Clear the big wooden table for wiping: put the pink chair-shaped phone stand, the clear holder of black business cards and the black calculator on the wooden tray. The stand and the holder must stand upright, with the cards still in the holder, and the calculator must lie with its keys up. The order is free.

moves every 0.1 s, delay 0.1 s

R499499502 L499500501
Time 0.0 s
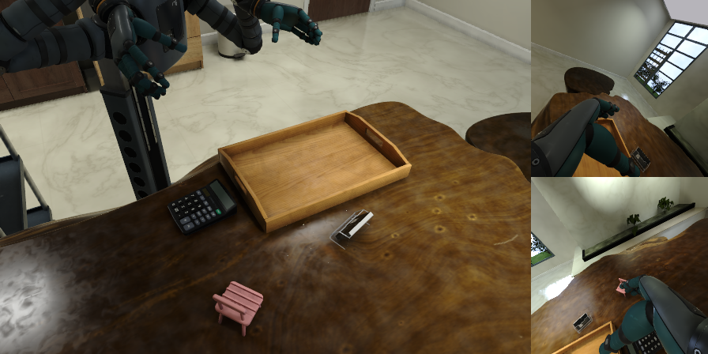C544 R455582406580560497485515402096t515488623i521606624m504606625r487607622l472604602e365582413 L519599479525533409404499474096t515512623i521394624m504394625r487393622l472396602e487637557

Rt500499499i500502499
R499500501t500492497i500509496m500505498r500503499
Rt498485492i500517490m500512493r500509495l499505497
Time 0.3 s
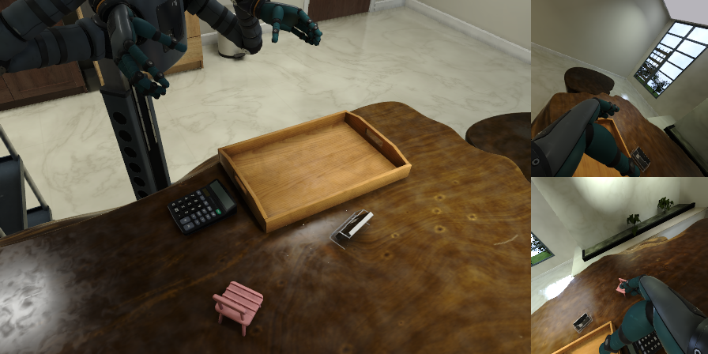C544 R455582406580560497485515402096t515488623i521606624m504606625r487607622l472604602e365582413 L519599479525534409404499474096t515512623i521394624m504394625r487393622l472396602e487637557

Rt499480487i500522484m500520486r500516490l499511492
Rt501483487i500517487m500515489r500517488l498518484
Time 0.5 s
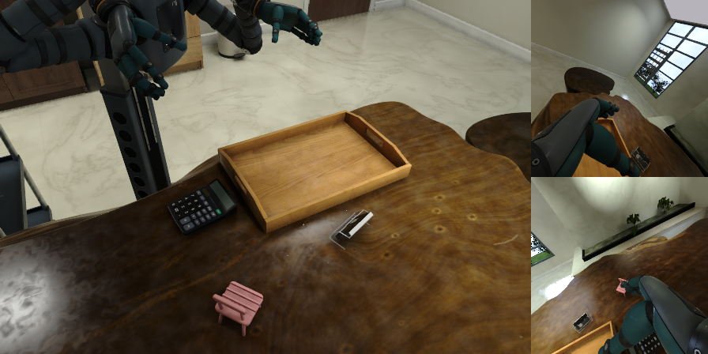C544 R455582406580560497485515402096t515481620i521612622m504611623r487610620l472605602e365582413 L519599479525534409404499474096t515512623i521394624m504394625r487393622l472396602e487637557

Rt499490491i500510490m500510491r500511491l499513488
Rt501496495i500504495m500506495r500507493
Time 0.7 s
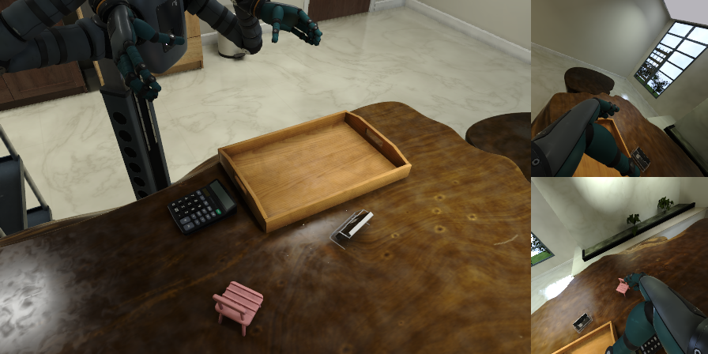C544 R455582406580560497485515402096t514468611i521625612m504624613r487622612l471615594e365582413 L519599479525534409404499474096t515512623i521394624m504394625r487393622l472396602e487637557

Rr500505495l499504495
Rt501500499i500498501m500500501r500502499l500501498
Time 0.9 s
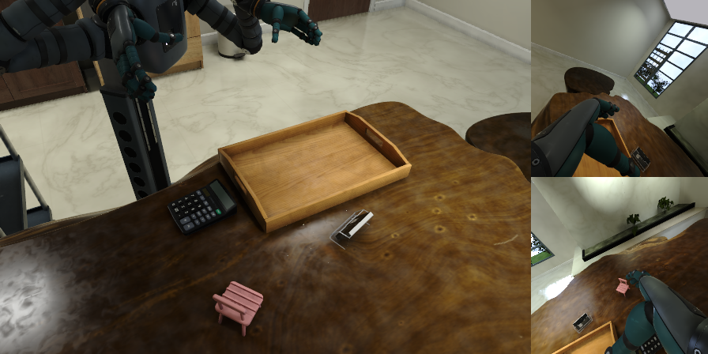C544 R455582406580560497485515402096t514464607i521629608m504628610r487627608l470622587e365582413 L519599479525534409404499474096t515512623i521394624m504394625r487393622l472396602e487637557

R502504493t500506506i500493507m500493506r500493506l502494507 L503499511500498500500
R507511479500500501500t500512510i500489510m500487510r500489509l502489511 L508499524500494500500
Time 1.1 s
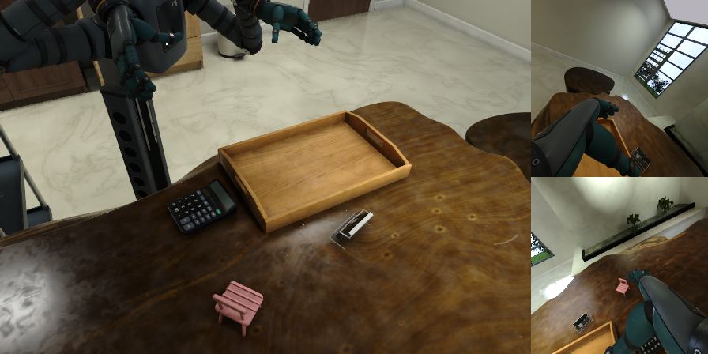C544 R455582406580560497485515402096t515464606i521629607m504630609r487629605l470623586e365582413 L519599479525534409404499474096t515512623i521394624m504394625r487393622l472396602e487637557

R510518468500501503500i500488509m500487509r500488509l501489510 L512500534500491500500
R512522461501501506500t500510506i500486509m500487508r500488508l501489509 L514500538500488500500
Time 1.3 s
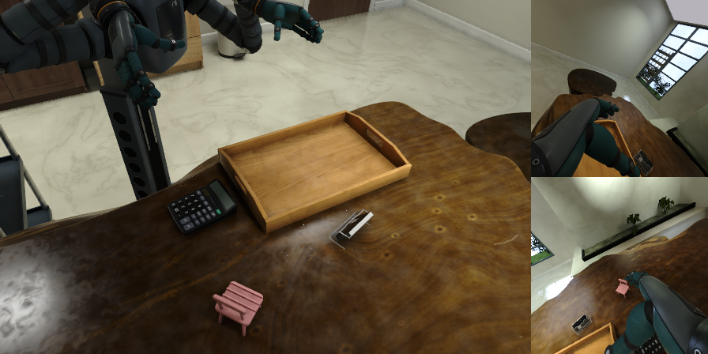C544 R457585401580560497485515402096t515469612i521623613m504623615r487623611l471617593e364582413 L521599484528534410405499470096t515512623i521394624m504394625r487393622l472396602e486637559

R514523458501501508500i500486508m500488507r500488507l500490507 L514500536500489500500e496499521
R514524457501502508500t500504502i500487506m500489505r500488505l500490506 L511499530499492500500
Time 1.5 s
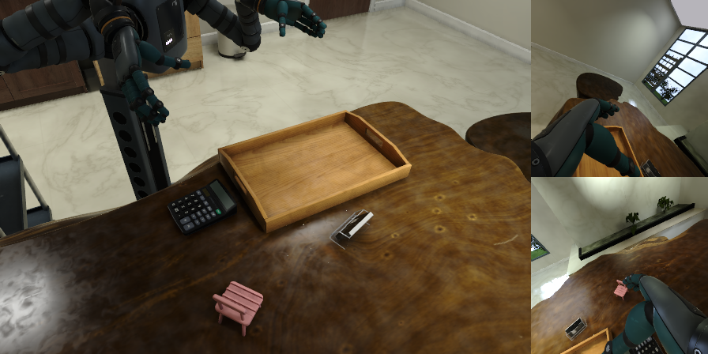C544 R459590393577564497484515403096t515476616i521615619m504615620r487616616l472610599e365582413 L525599492536534413408499462096t515512623i521394624m504394625r487393622l472396602e485638564

R514524457501503509500t500504502i500486504m500489503r500489503l500490505 L507499519500495500500
R514524456501502509500t500505503i500489502m500489501r500490501 L502499508500498499500
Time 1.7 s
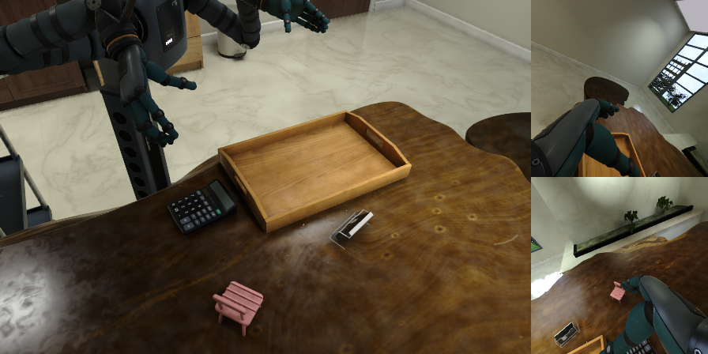C544 R462595383573568497482516403096t515479618i521606624m504607624r487608620l472603603e368582410 L528599499541534415410499456096t515512623i521394624m504394625r487393622l472396602e484637568

R514524456501502509500t500508504i500491500m500488500r500488500l500498501
R514524457501503509500t500508504i500489500m500488500r500488500l500500501
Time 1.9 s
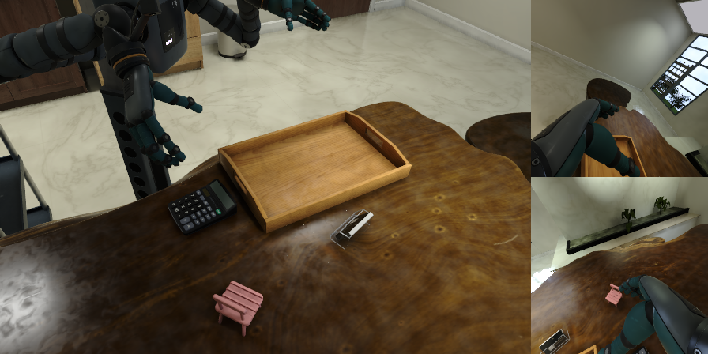C544 R465601373568573498480515403096t515482620i521598626m504600625r487601622l472597606e374583407 L529599501543533416411499454096t515512623i521394624m504394625r487393622l472396602e484637569

R515524457501503509500t500511503i500489500m500488500r500488500l501495502 L499500502
R515524457500502509500t500510502i500488500m500488500r500487500l501498501
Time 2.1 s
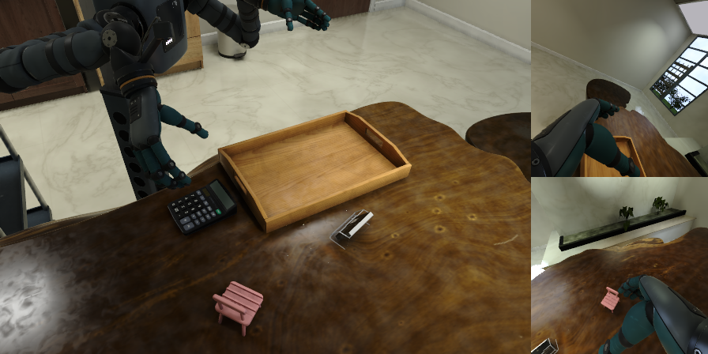C544 R468606363563578498477515404090t515487622i521592625m504592625r487593621l472598606e381586403 L529599501543533416411500454096t515512623i521394624m504394625r487393622l472396602e484638569

R514525458500502509500t500509501i500489500m500488500r500488500l500496502
R514526458501503509500t500510500i500490500m500490500r500490500l499494501
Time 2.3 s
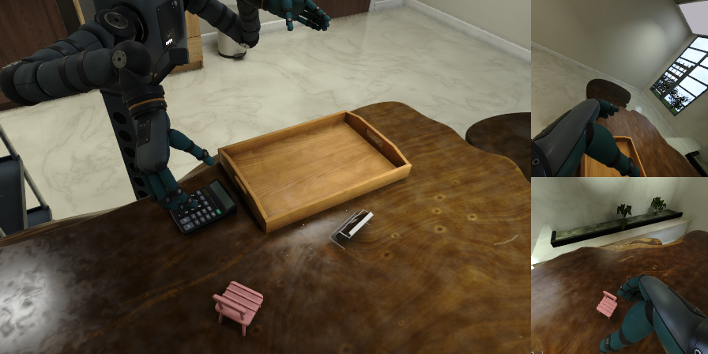C544 R471612353557582498475514404075t515494624i521584626m504585625r487585621l473592608e389590400 L529599501543533416411500454096t515512623i521394624m504394625r487393622l472396602e484638569

R514527460501503508500t500511500i500495500m500495500r500495500l500489502
R514528462500502507500t500511500i500497500m500497500r500497500l500489501
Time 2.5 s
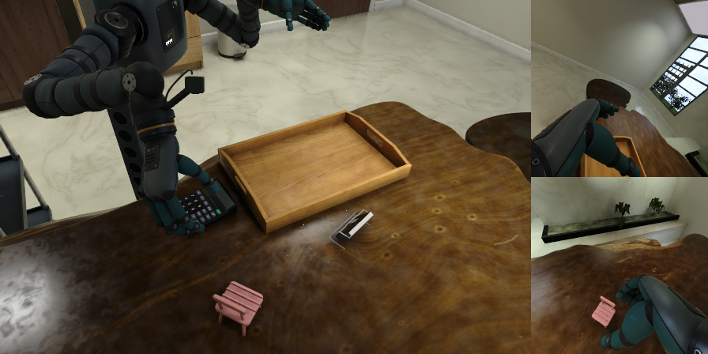C544 R474618344551586498472514405063t515500625i521577626m504577625r488578621l472591609e399596398 L529599501543533416411500454096t515512623i521394624m504394625r487393622l472396602e484638569

R511528469500501506500t500511500l500496500
R507527479t500511500l500497500
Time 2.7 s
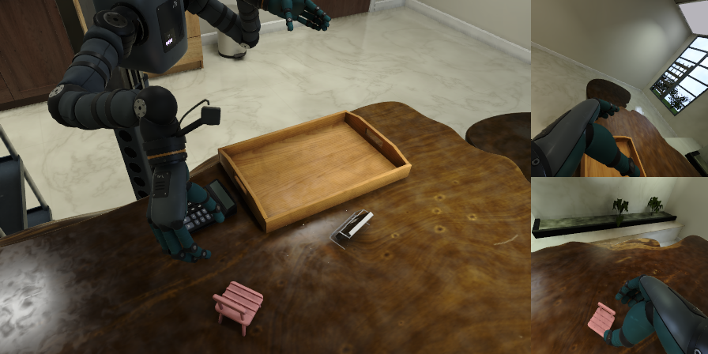C544 R477624335546589498471513405053t515507625i521575626m504576625r488576621l472583610e409600397 L529599501543533416411500454096t515512623i521394624m504394625r487393622l472396602e484638569

R503519488499501501500t500503500i500497500m500498500l500496500
Rt501514498i500491498m500495499
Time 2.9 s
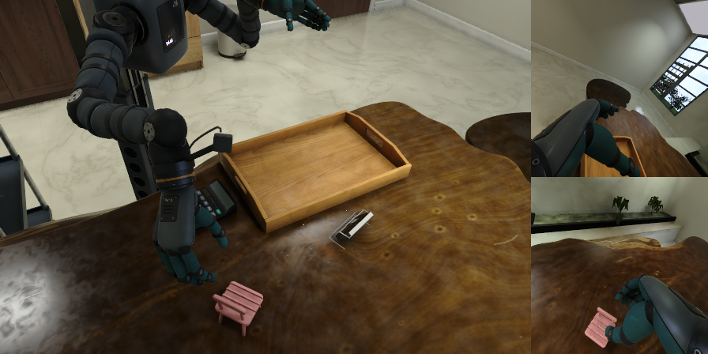C544 R479630330544590499470513405046t515514625i521574626m504575625r488575621l472581610e415601398 L529599501543533416411500454096t515512623i521394624m504394625r487393622l472396602e484638569

R500501501t500504500i500501500m500501500
Rt500510499i500498500m500499500
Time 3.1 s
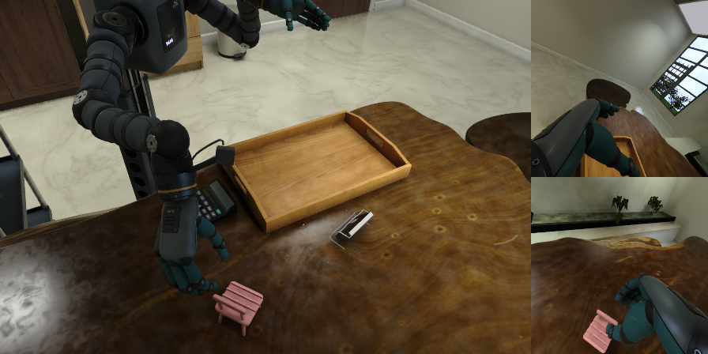C544 R479633328543590498470513406040t515517624i521571625m504573625r488575621l472578610e416602398 L529599501543533416411500454096t515512623i521394624m504394625r487393622l472396602e484638570

Rt499497501i500505501m500503501
Rm500501500
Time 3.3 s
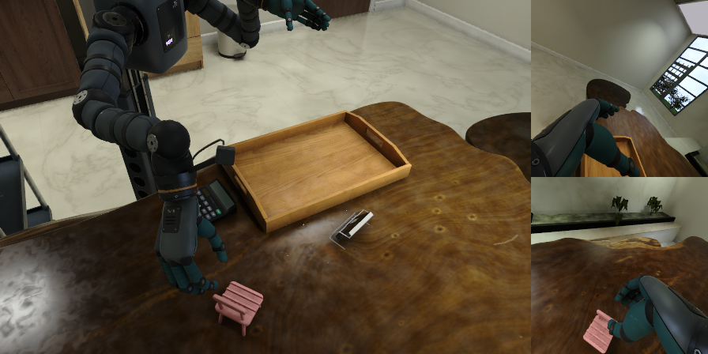C544 R479633328544590498469512406035t515522624i521572625m504573625r488575621l472577610e416602398 L529599501543533416411500454096t515512623i521394624m504394625r487393622l472396602e484638570

R499499502
R499498503 L499499502
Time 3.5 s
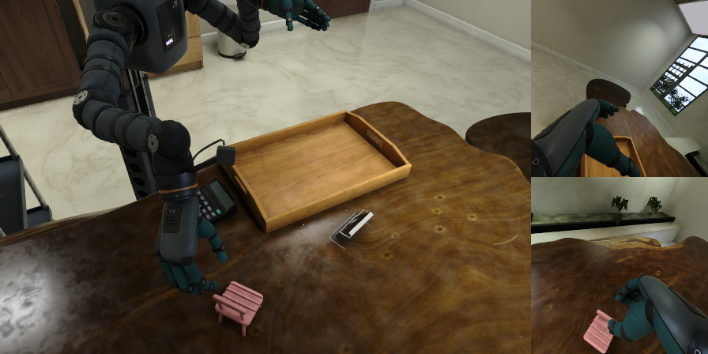C544 R479633328543590498469512406037t515521625i521573625m504574626r488575621l472577610e416602398 L529599501543533416411500454096t515512623i521394624m504394625r487393622l472396602e484638570

hold
hold
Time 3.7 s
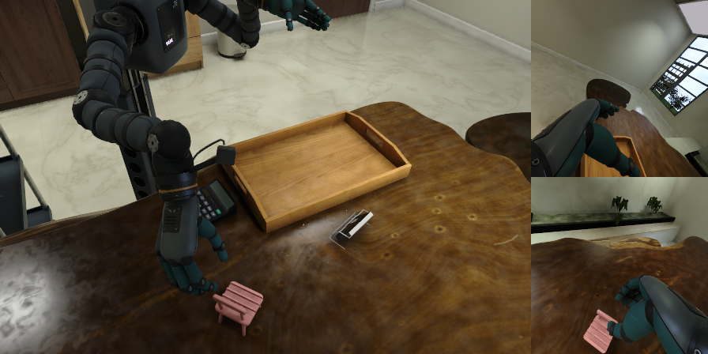C544 R479633329544590498469512406039t515519625i521574626m504574625r488575621l472577610e416602398 L529599501543533416411500454096t515512623i521394624m504394625r487393622l472396602e484638570

L499500502
R499501502 L499503502
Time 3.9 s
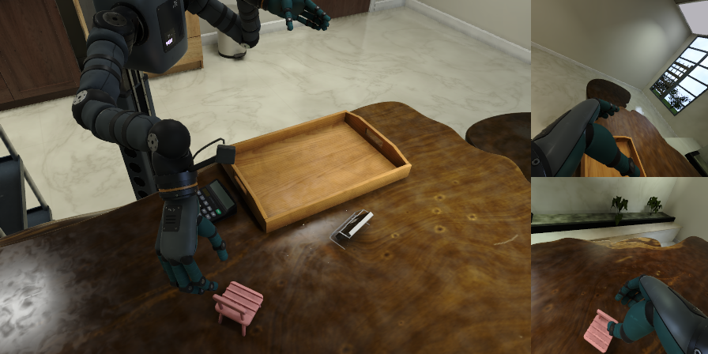C544 R479633329544590498469512406040t515519625i521574626m504574625r488575621l472577610e416602398 L529599501543533416411500454096t515512623i521394624m504394625r487393622l472396602e484638570

R499508502e501507500 L499509502e500509500
R499517502e501516500 L499517501e502517499
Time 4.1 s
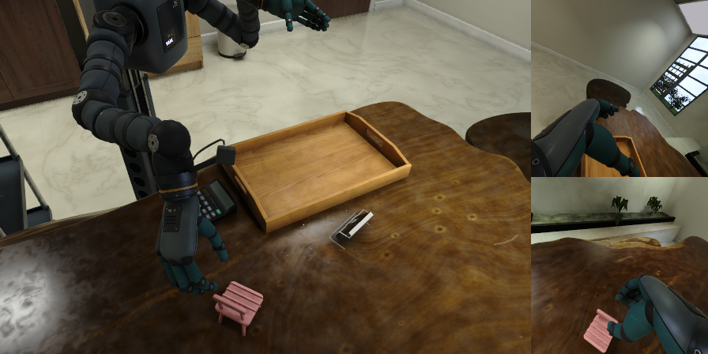C544 R479633329544590498469512406040t515519625i521574626m504574625r488575621l472577610e416602398 L529600501543533416411500454096t515512623i521394624m504394625r487393622l472396602e483638570

R499522501e502522500 L500523501e501522499
R499524501e502523500 L500525501e498524500
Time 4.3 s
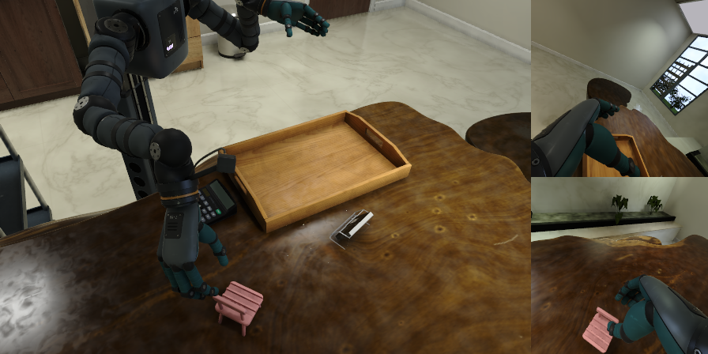C544 R479638329544590498469512406040t515519625i521574626m504574625r488575621l472577610e415605398 L528605501543533416411500454096t515512623i521394624m504394625r487393622l472396602e483642570

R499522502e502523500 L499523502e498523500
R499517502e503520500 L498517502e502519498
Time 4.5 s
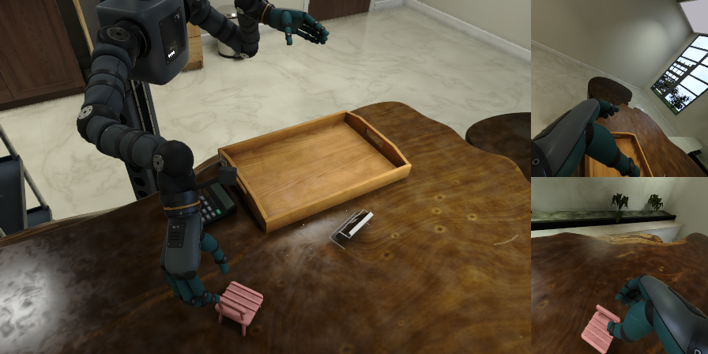C544 R479644329544590498469512406040t515519625i521574626m504574625r488575621l472577610e415610398 L529611501543533416411500454096t515512623i521394624m504394625r487393622l472396602e483647570

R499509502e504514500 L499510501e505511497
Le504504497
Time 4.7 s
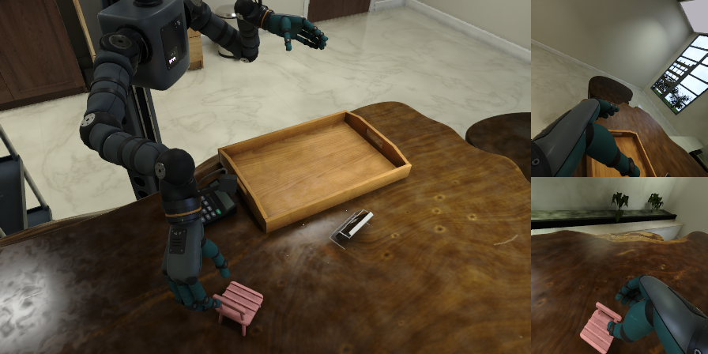C544 R479647329544590498469512406040t515519625i521574626m504574625r488575621l472577610e415615398 L528614501543533416411500454096t515512623i521394624m504394625r487393622l472396602e483652570

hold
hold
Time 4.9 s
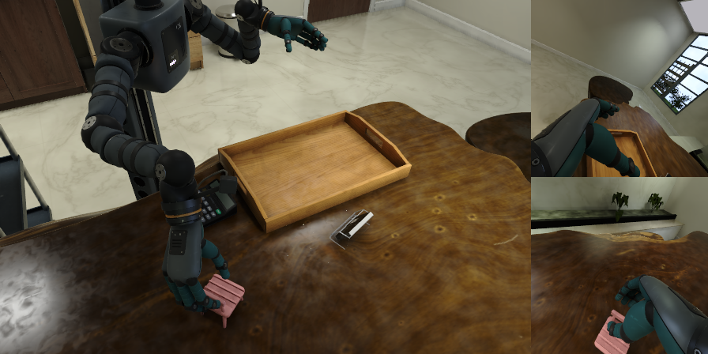C544 R479647329544590497469512406040t515519625i521574626m504574625r488575621l472577610e416616398 L529614501543533416411500454096t515512623i521394624m504394625r487393622l472396602e484653570

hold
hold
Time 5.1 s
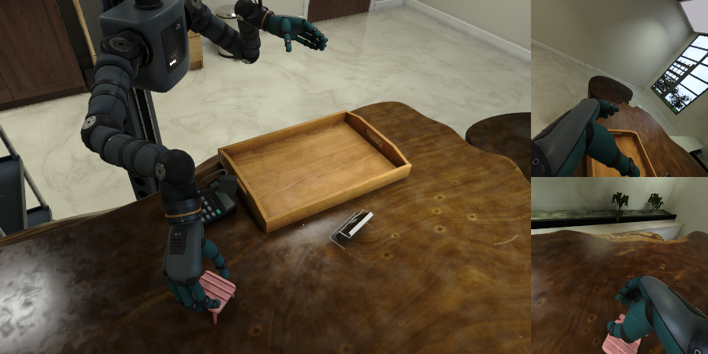C544 R479647329544590498469512406040t515519625i521574626m504574625r488575621l472577610e416616398 L529614501543533416411500454096t515512623i521394624m504394625r487393622l472396602e484653570

R485500507501502502500
R471502513501503505500t500504500i500497500m500497500r500497500l500499500
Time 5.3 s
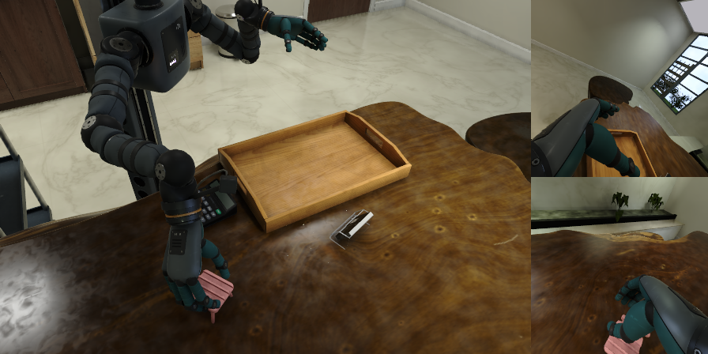C544 R479647329543590498469512406040t515519625i521574626m504574625r488575621l472577610e416616398 L529614501543533416411500454096t515512623i521394624m504394625r487393622l472396602e484653570

R467510514501504506500t500510500i500491500m500492500r500492500l500493500
R473518513502503505500i500491500m500491500r500491500l500493500
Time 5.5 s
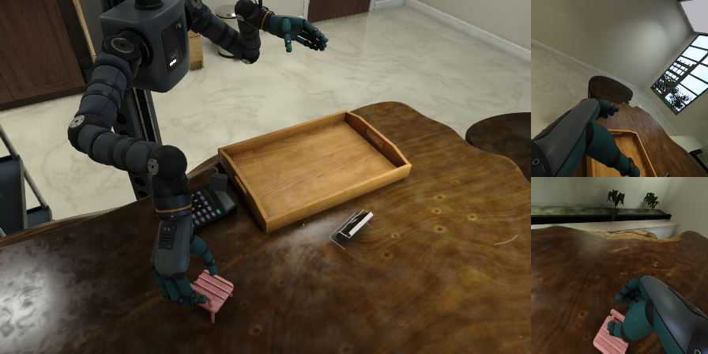C544 R471648332539592497466511407036t515521625i521572626m504573625r488573621l472576610e409616397 L529614501543533416411500454096t515512623i521394624m504394625r487393622l472396602e484653570

R486522508502502503500t501507498i500496499m500498499r500493500l500492500
R498520502t500502500i500498500m500499500r500499500l500499500
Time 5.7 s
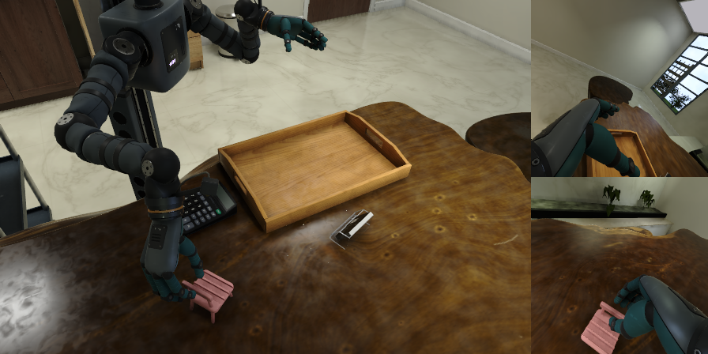C544 R466653334536593497463512408023t515528625i521566626m504566625r488567621l472571610e403615397 L528614501543533416411500454096t515512623i521394624m504394625r487393622l472396602e484653570

R502512500t500500499i500499500r500496500l500495500
Rt501507498i500495499m500497500
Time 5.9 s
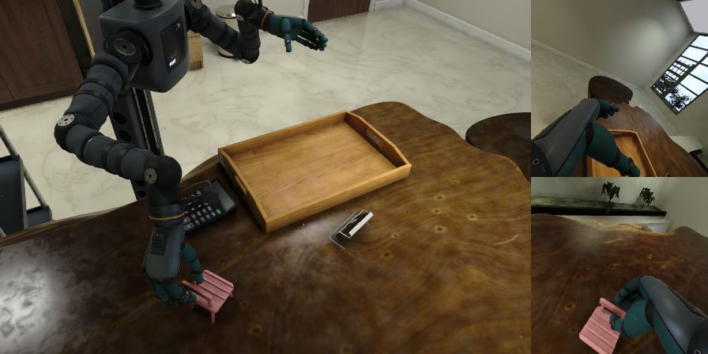C544 R467657334536593498463512408022t515529624i521565625m504567625r488566622l472569610e403616397 L529614501543533416411500454096t515512623i521394624m504394625r487393622l472396602e484653570

Rt500501500i500498500m500498500r500498500l500497500
Rm500499500r500499500l500498499
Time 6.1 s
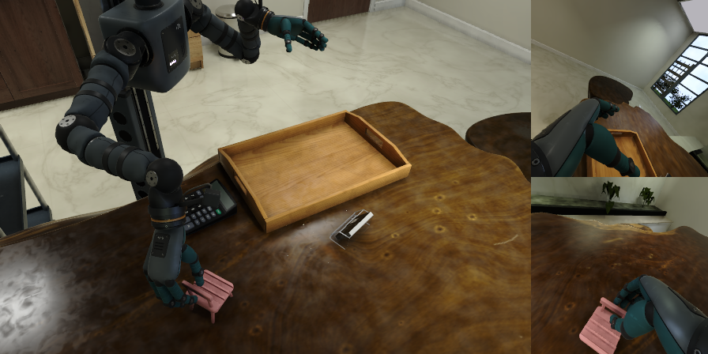C544 R467658334536593498463512408016t516533623i521563625m504565625r488563622l472565610e403616397 L529614501543533416411500454096t515512623i521394624m504394625r487393622l472396602e484653570

Rt500505499i500496499m500498499
Rt500499500i500499500m500498500
Rt500502500i500496500m500496500r500495500l500495500
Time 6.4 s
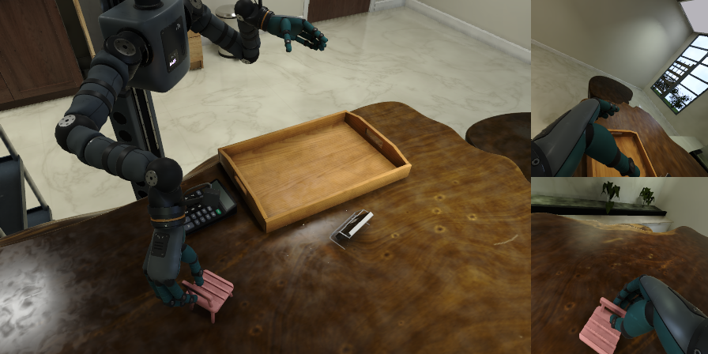C544 R467658334536593498463512408016t515532624i521562625m504565625r488563622l472564609e403616398 L529614501543533416411500454096t515512623i521394624m504394625r487393622l472396602e484653570

Rt500500501l500496500
Ri500496500m500496500r500495500l501496500
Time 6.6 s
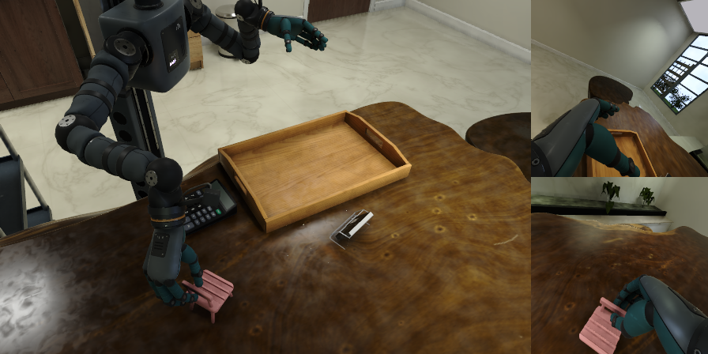C544 R467658334536593498463512408014t515533623i521561625m504563625r488561622l472563609e403616397 L529614501543533416411500454096t515512623i521394624m504394625r487393622l472396602e484653570

Rt500503500i500496500m500496500r500495500l501495500
Rt500503500i500496500m500496500r500495500
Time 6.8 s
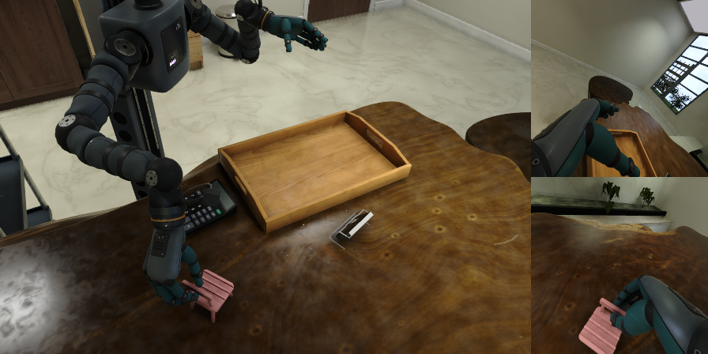C544 R467658334536593498463512408010t515534624i521558625m504561625r488558622l472560609e403616397 L529614501543533416411500454096t515512623i521394624m504394625r487393622l472396602e484653570

Rt500504500i500499500m500496500r500495500l500496500
Rt500498500i500501500m500496500r500496500l500496500
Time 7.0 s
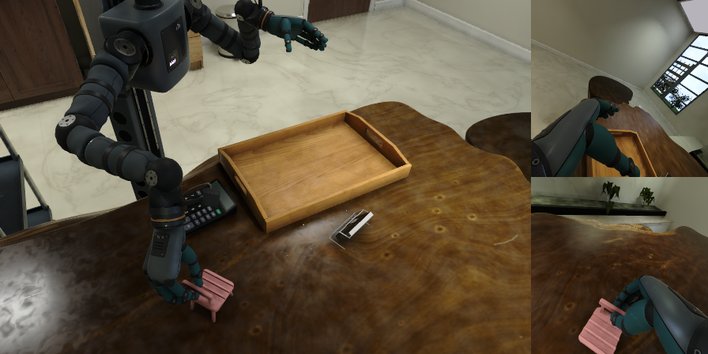C544 R467658334536593498463512408008t515535624i521557626m504558625r487555622l473556609e403616397 L529614501543533416411500454096t515512623i521394624m504394625r487393622l472396602e484653570

Rm500496500
Rm500495500r500500499
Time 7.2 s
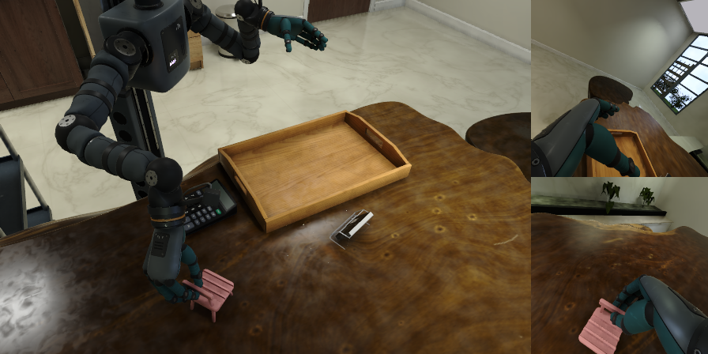C544 R467658334536593498463512408007t515535625i521557626m504556625r487553622l472554609e403616397 L529614501543533416411500454096t515512623i521394624m504394625r487393622l472396602e484653570

Rt500506499i500497499m500500499r500499499
Rt501515496i500492497m500499498r500498499
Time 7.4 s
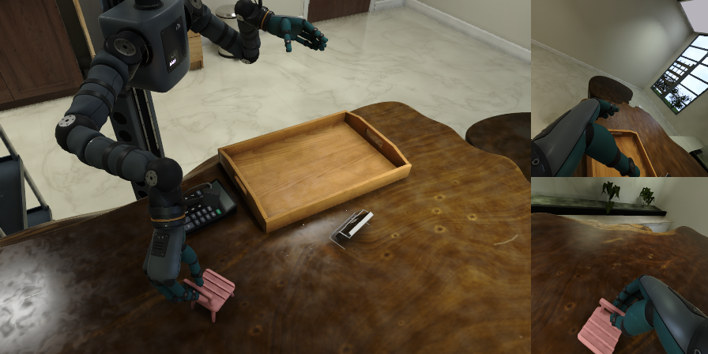C544 R467658334536593498463512408008t515533624i521558626m504553625r487551622l473553609e403616397 L529614501543533416411500454096t515512623i521394624m504394625r487393622l472396602e484653570

Rt502522493i499489496m500497498r500498499
R499493501t502520492i499489495m500494497
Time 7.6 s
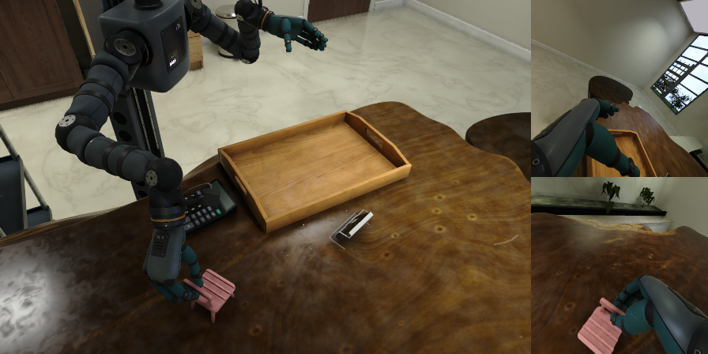C544 R467658334536593498463512408005t516535624i521556625m504554625r487551621l473553609e403616398 L529614501543533416411500454096t515512623i521394624m504394625r487393622l472396602e484653570

R499480501i499488496r501498499
R501467503500499500500i500487495m501494497
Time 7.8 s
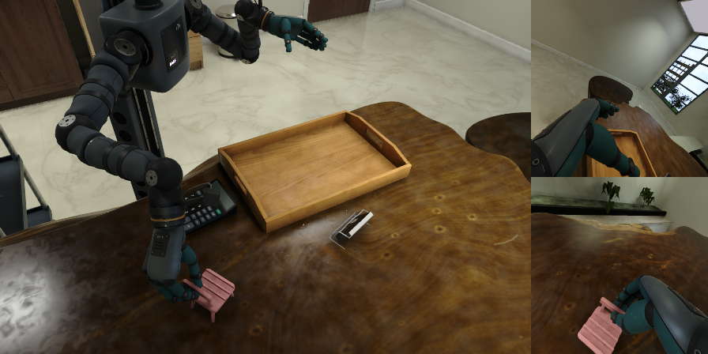C544 R467657334536593498463512408003t516537624i521556625m504554625r487551621l473553609e403616397 L529614501543533416411500454096t515512623i521394624m504394625r487393622l472396602e484653570

R503460507500497500500t501518493
R503466507500496500500
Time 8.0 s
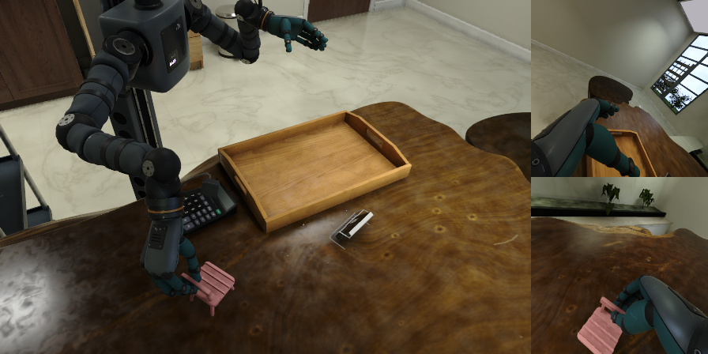C544 R467650334536593498463512408003t516537624i521557625m504554624r488551621l473553609e404615397 L529614501543533416411500454096t515512623i521394624m504394625r487393622l472396602e484653570

R501483504
R499496502
